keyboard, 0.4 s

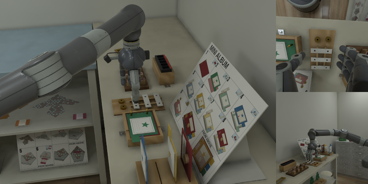R -39 665 1132, 0 100 1, -15 -2 99, 107, tips 0 -66 176, 30 64 178, 0 64 178, -30 64 178. Base. Camera 746, -2 52 86, 100 3 0

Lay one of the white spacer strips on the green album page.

> f37 s1 x1
